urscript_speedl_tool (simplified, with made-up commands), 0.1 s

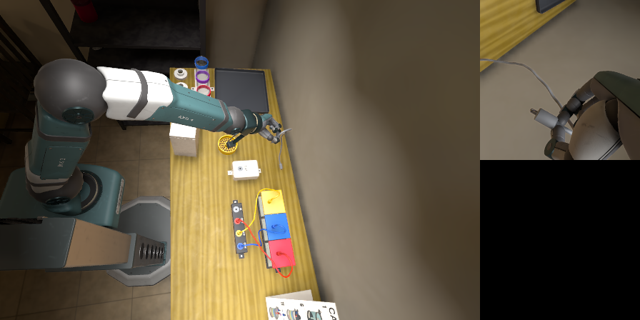R 239 672 384, 82 47 -33, 23 26 94, 0, tips 18 37 106, 19 53 107, 7 45 63. Base. Camera 1818, 13 91 39, 99 -14 0

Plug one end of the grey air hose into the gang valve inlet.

speedl(in_tool([0.134, -0.133, 0.031, 0.15, 0.05, 0.10]), a=5)
rq_move(255)
set_thumb([0.000, 0.000, 0.000])
set_index([0.000, 0.000, 0.000])
set_middle([0.000, 0.000, 0.000])
set_base([0.000, 0.000, 0.00])
